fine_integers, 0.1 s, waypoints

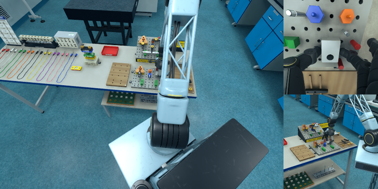R 533 -375 43, 5 -1 -100, 77 -64 4, 42, tips 0 -35 176, 30 95 176, 0 31 178, -30 94 176. Camera -2 165 876, 44 -29 -85, -55 -83 0
53310,-37533,4324,28190,13192,588,4186,0,-3459,17579,3034,9507,17618,0,3057,17845,-3034,9419,17590

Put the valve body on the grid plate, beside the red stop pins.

53338,-37511,4802,28149,13172,493,4177,0,-3533,17572,3034,9598,17572,0,3124,17812,-3034,9425,17584
